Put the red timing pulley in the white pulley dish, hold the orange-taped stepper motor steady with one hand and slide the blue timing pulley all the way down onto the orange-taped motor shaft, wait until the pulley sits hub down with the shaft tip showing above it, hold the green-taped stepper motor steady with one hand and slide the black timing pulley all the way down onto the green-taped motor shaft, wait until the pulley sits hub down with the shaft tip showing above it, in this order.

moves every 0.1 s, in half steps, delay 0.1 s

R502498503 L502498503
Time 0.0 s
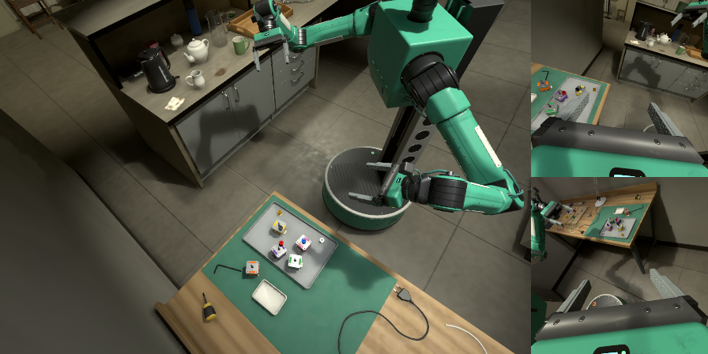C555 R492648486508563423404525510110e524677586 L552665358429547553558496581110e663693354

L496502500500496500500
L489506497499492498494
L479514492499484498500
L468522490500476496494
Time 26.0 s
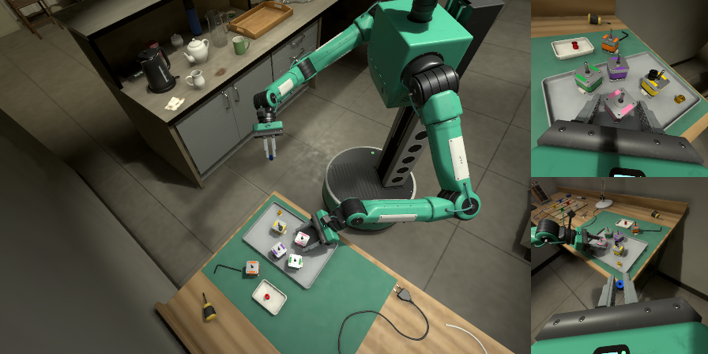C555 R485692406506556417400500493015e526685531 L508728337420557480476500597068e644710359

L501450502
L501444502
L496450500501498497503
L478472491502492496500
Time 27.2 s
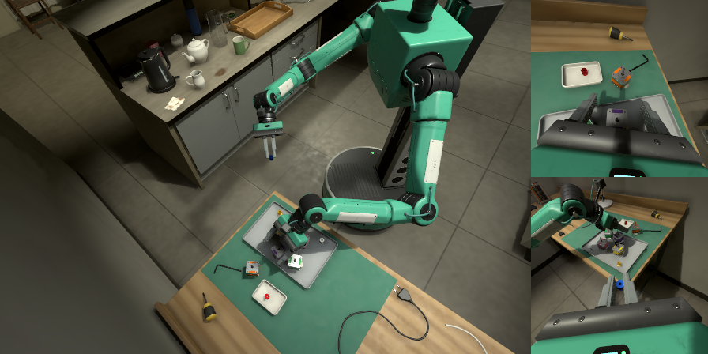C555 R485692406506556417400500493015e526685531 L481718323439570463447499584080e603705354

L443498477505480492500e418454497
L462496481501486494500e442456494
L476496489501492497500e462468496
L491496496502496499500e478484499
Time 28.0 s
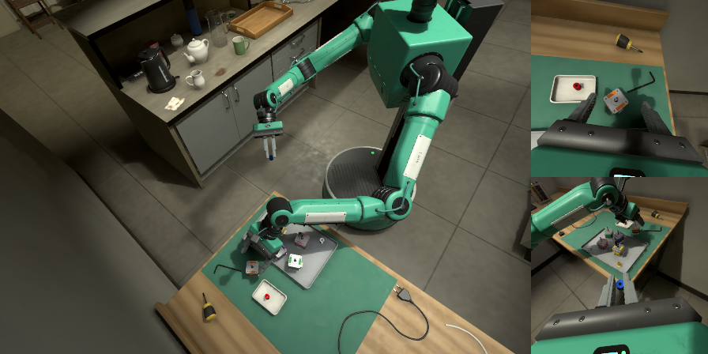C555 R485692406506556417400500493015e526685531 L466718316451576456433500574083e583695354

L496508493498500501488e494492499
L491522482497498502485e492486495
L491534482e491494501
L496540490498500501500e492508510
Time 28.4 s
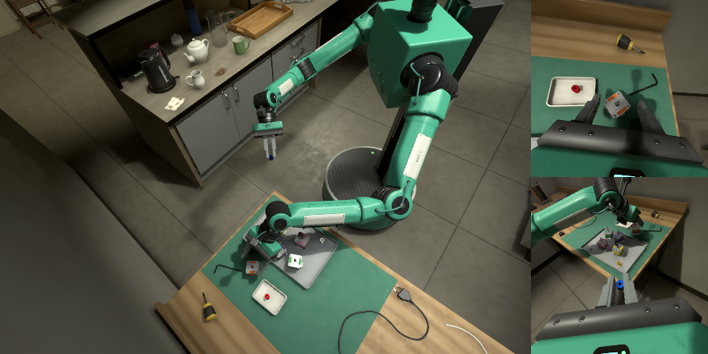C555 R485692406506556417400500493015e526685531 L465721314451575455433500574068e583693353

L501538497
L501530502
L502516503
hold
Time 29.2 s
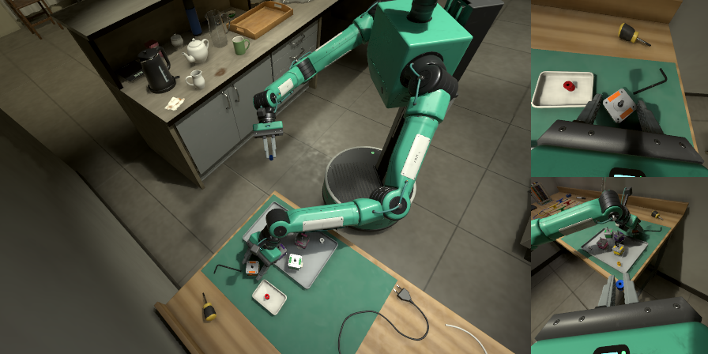C555 R485692406506556417400500493015e526685531 L464730312451574455433500574055e582696355

L501496502500500500490
L502496503498500501490
L502496503498500501490
hold
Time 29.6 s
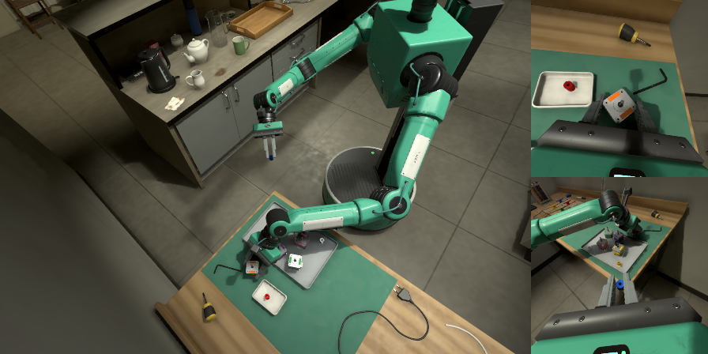C555 R485692406506556417400500493015e526685531 L464730312451574454433501574054e583696355

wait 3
L501492502
R503498501 L501484502
L503472501
L503464505500502500500
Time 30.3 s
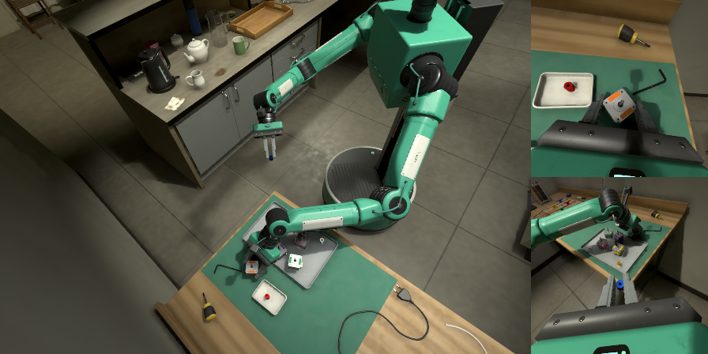C555 R485692406506556417400500493015e526685531 L464729312451574454433501574054e582695354

L504470518500510500500
L506482532500518500500
L509488544500526500500
L511486555502532499500
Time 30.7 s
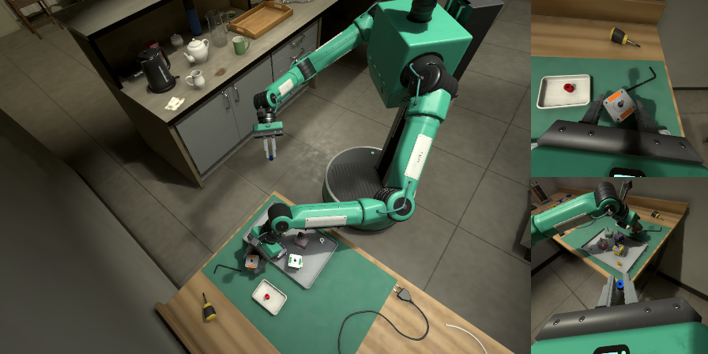C555 R485692406506556417400500493015e526685531 L464724317447574459440501580054e585694352

L512484561503536501500
L512484564501538502500
L513484565500538500500
L513484565502538499500
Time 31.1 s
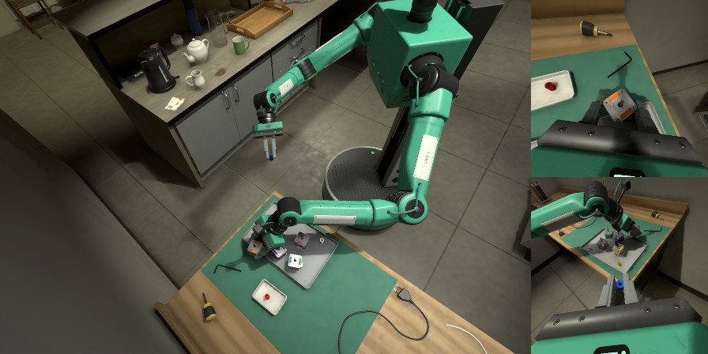C555 R485692406506556417400500493015e526685531 L467722330438575476464500593054e592693348

L513486565502538499500
L514484567502538499500
L515484566502538499500
L515484566502538499500
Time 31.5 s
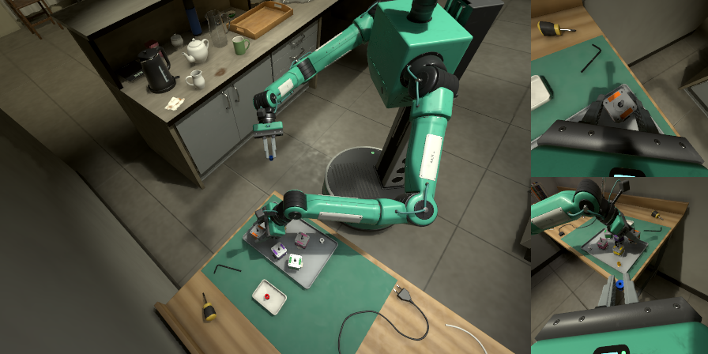C555 R485692406506556417400500493015e526685530 L470720344435576494491500600054e597690345

L515484566502540499500
L515484566500540500500
L515484566501538502500
L517484565503538501500
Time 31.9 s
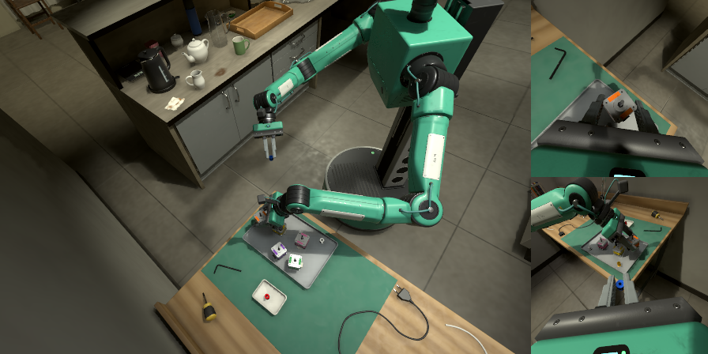C555 R485692406506556417400500493015e526685530 L473717358437576513520500598054e599688344

L517484565502538499500
L517484565502538499500
L518484567502538499500
L518484567502538499500
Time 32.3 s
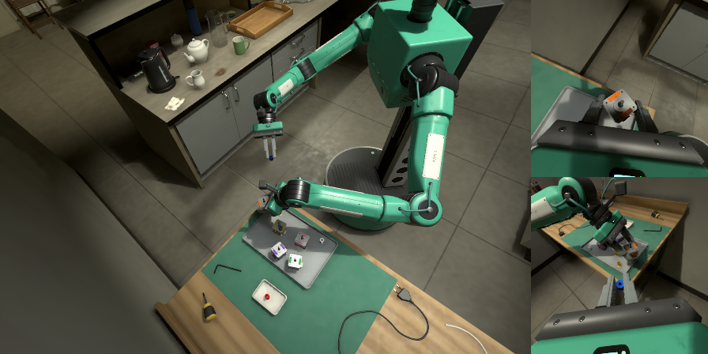C555 R485692406506556417400500493015e526685530 L476715371443576531546498589054e599688344

L519484564502538499500
L518484562502538499500
L518484562500538500500
L519484561500536500500
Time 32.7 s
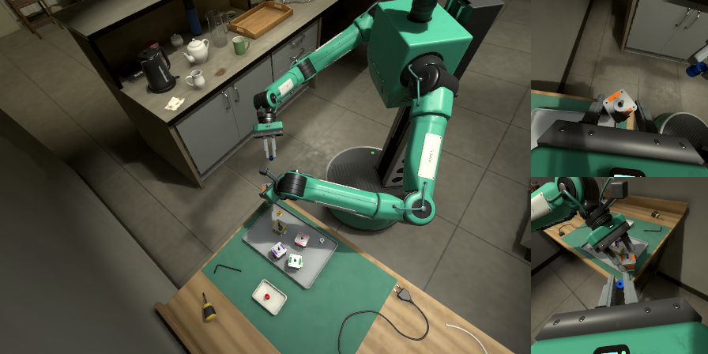C555 R485692406506556417400500493015e526685530 L480713385455577546570497572054e595688345

L518486555502532499500
L515486547503528501500
L512490535503520501500
L509492522500514500500
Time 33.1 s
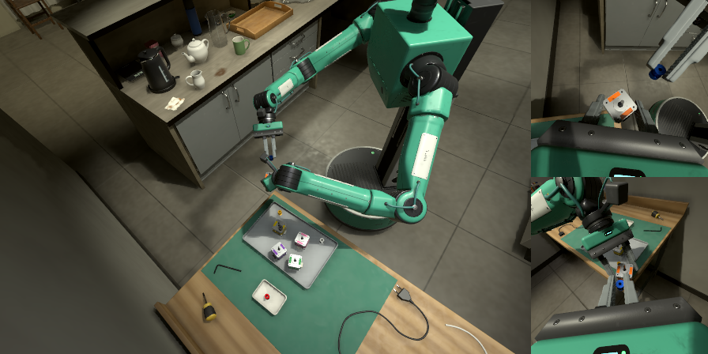C555 R485692406506556417400500493015e526685530 L483711396467576556584497554054e590690347

L506494513
L503494505
hold
hold
hold
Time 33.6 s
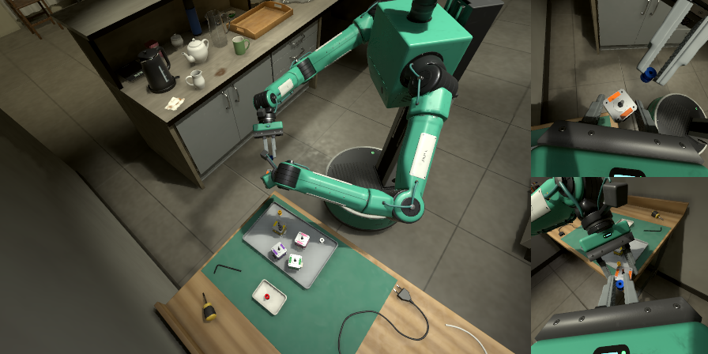C555 R485692406506556417400500493015e526685530 L484710398470576557586496550054e589690348

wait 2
R496494500 L501496502502502503500e497510507
R489492497 L501496502501506506500
R493492497 L502496503501506506500
R500496500 L502496503501504506500
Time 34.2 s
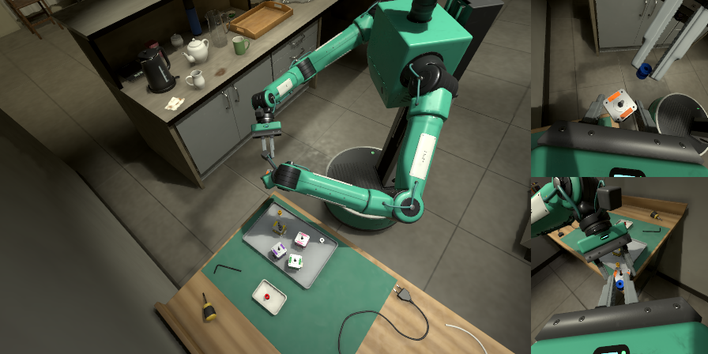C555 R483692405506556417400500493015e526684529 L484710398469575558588498548054e589691349

hold
hold
hold
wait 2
R504498491
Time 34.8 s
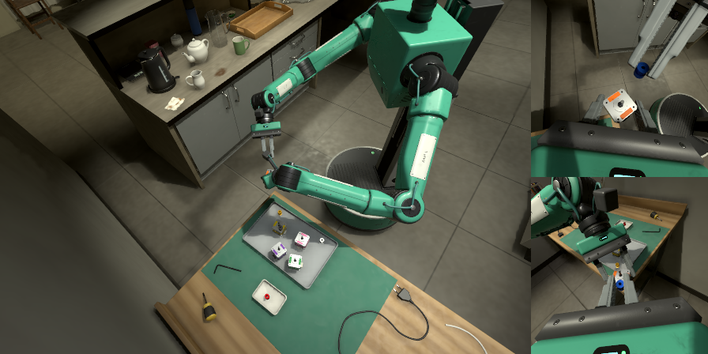C555 R483692405506556417400500493015e526684529 L484710398469574559588500547054e590691349

R503498479
R506498468
R506500465
R506500468
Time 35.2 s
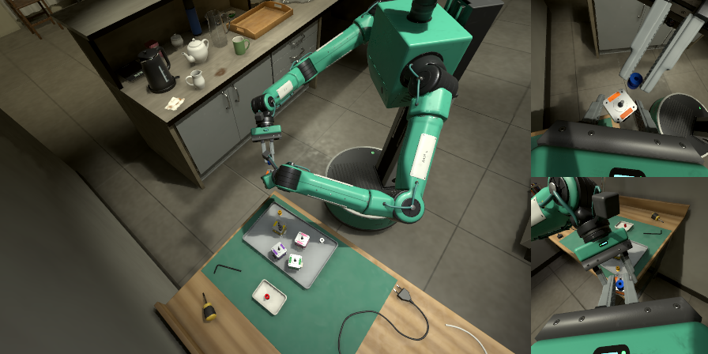C555 R483692400506556417400500493015e527682525 L484710398469574559588500547054e590691349

R506500475
R503500486 L501494502
R503502493
hold
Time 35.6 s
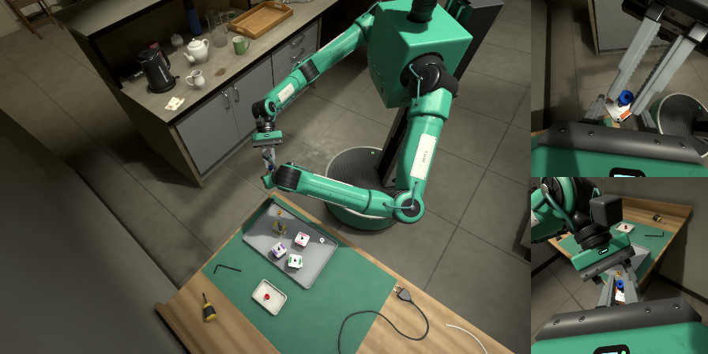C555 R484693394506556417400500493015e528680519 L483710398469574559588500547054e589691349

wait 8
R504496502
hold
R502496503
hold
hold
hold
R502500503
R501502502
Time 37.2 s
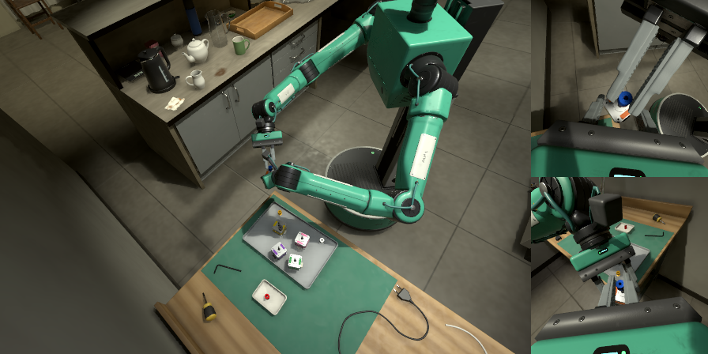C555 R484693394506556417400500493015e528680519 L483710398469574559588500547054e589691349

R501502502
R504500502
R504502502
R502502503
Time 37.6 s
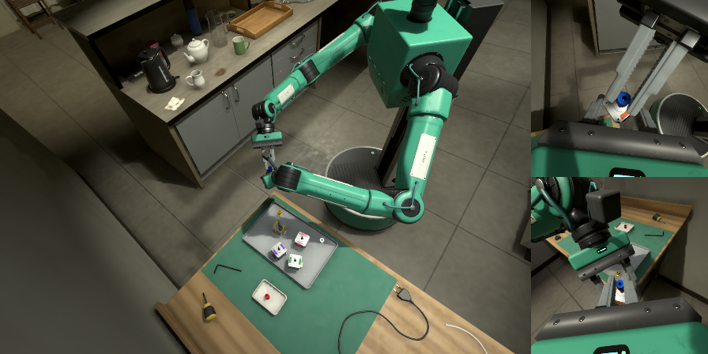C555 R484694394506556417400500493015e528681518 L483710398469574559588500547054e589691349

R502502503
R502502503
R502506503
R502508503
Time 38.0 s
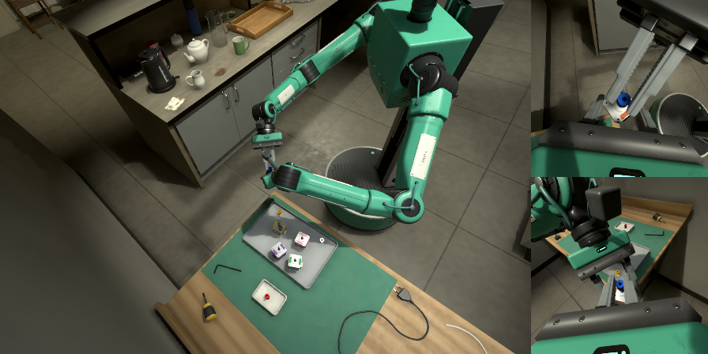C555 R484695394506556417400500493015e528681518 L483710398469574559588500547054e589691349

R502508503
R502510503
R504510502
R504508502
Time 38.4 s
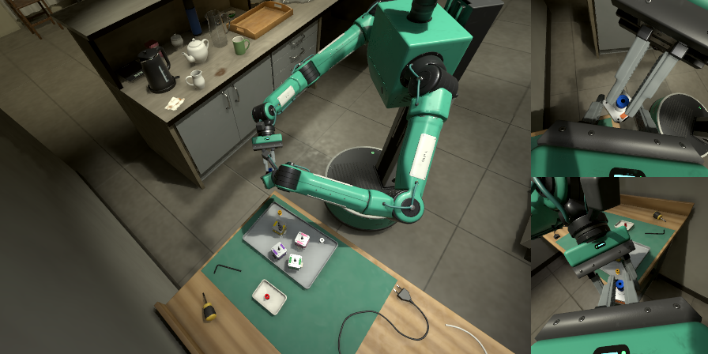C555 R484697394506556417400500493015e529682518 L483710398469574559588500547054e589691349

R502508503
R502508503
hold
hold
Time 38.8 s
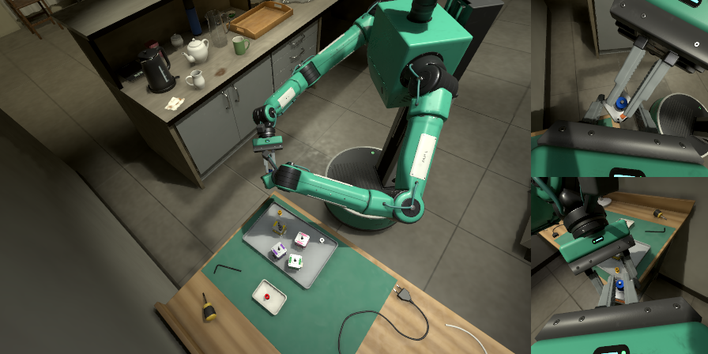C555 R484700394506556417400500493015e529683518 L483710398469574559588500547054e589691349

hold
R502498503500500500514
R502498503500500500512
hold
hold
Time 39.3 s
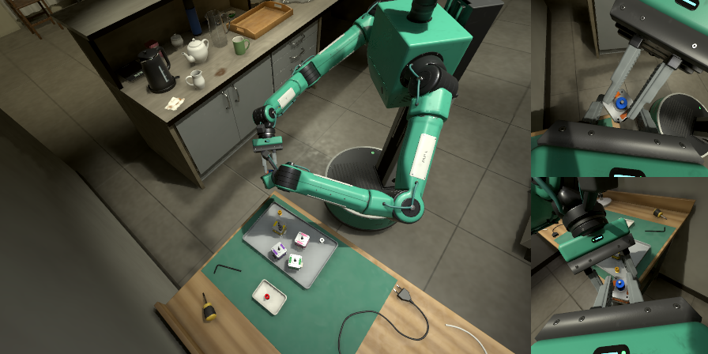C555 R484700394506556417400500493027e529683518 L483710398469574559588500547054e589691349

R503490501
R503480501
R504468502
R502460503
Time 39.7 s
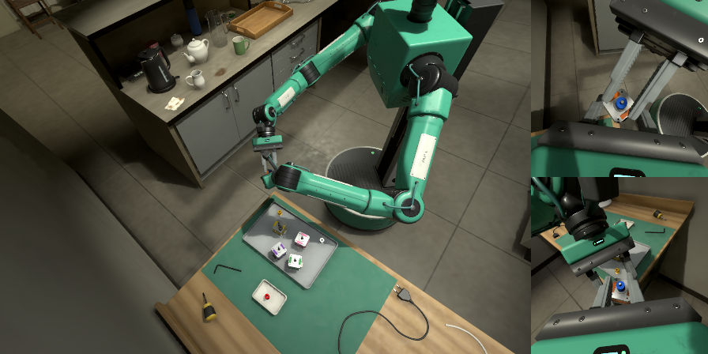C555 R484698394506556417400500493027e529682518 L483710398469574559588500547054e589691349

R504464502500504500503 L501496494500496500500
R506480499500512500500 L496496482500488500500
R506492494500518500504 L490496466500478500500
R508496490497524499500 L487498454498470501500
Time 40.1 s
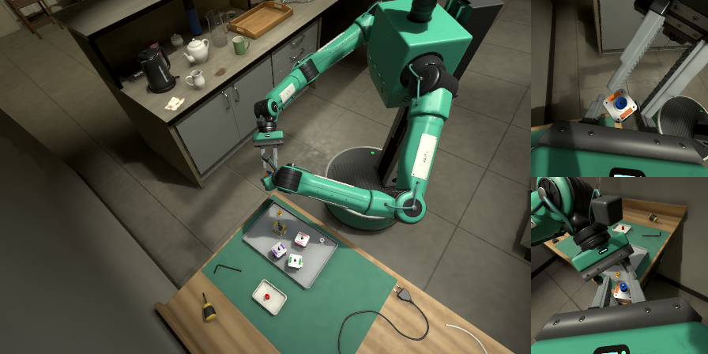C555 R484692394501556417400500499034e528680519 L482710395465574557585500552054e590691348

R510496489497528499504 L488498446498466501500
R511496491499532498500 L485496443500464500500
R511494491499532498504 L484496441500464500500
R510494489499530498500 L486496440500464500500
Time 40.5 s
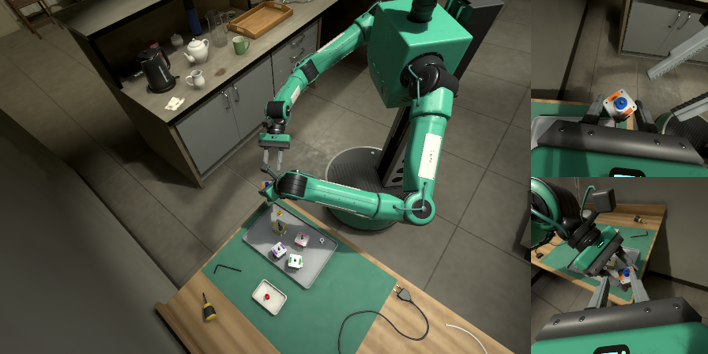C555 R485692391483556419402502521042e528681521 L479710383452574546569500572054e595689345

R510496489499528498503 L487498442498464501500
R509496492499524498500 L486496440498462501500
R508496497500518500500e503496489 L486496440500462500500
R504498500500514500500e497486495 L486496440500464500500
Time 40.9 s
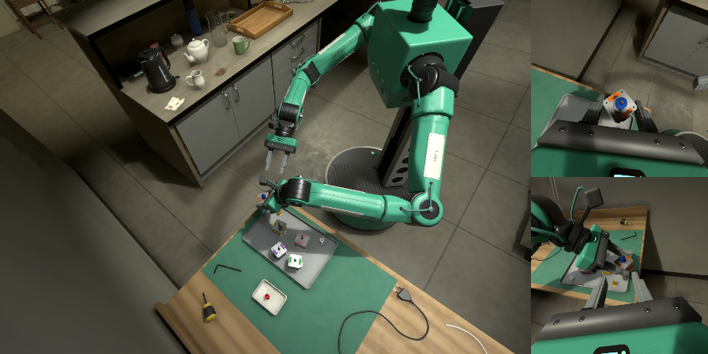C555 R487692388469556423408503540045e529682518 L475710369441574531546500589054e598686343

R503498501 L487496442498464501500
R503496501498502501500 L489496441498462501500e498506504
L491498440500464500500e494508506
L489498441500464500500
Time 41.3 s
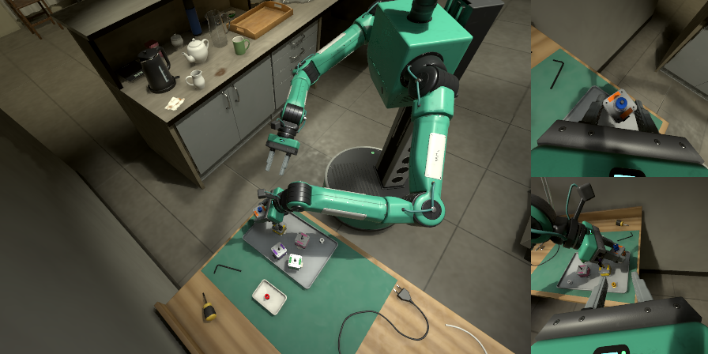C555 R487692388465556425410503544045e529681518 L472711356434574514520500598054e599686343

L488494439498462501500
L489496441498462501500
L490496443500464500500
L492496442500464500500
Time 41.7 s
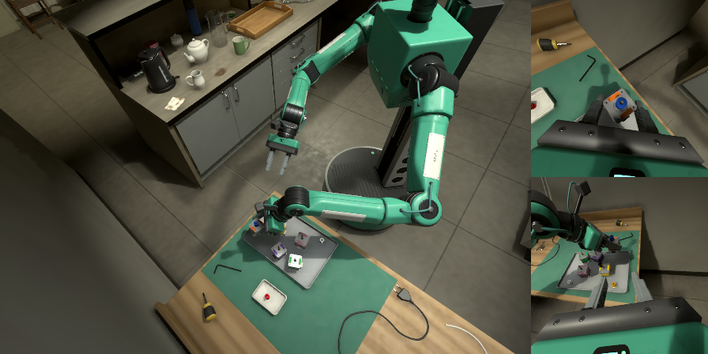C555 R487692388465556425410503544045e529681518 L469711342433574495493499600054e598686343

L492496442500464500500
L492496442497464499500
L493496443497462499500
L493496443498462501500
